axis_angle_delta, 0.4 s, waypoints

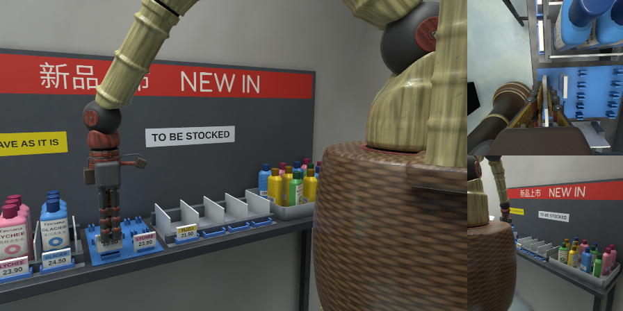R 628 263 64, 0 0 -100, 91 -41 0, 8. Base. Camera -35 662 368, 58 -80 -16, -81 -59 0

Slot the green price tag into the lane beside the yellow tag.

position: -2.1 -4.5 6.1; rotation: -0.38 0.92 -0.07 0.2; gripper: 0.0
base: 0.0 0.0 0.0
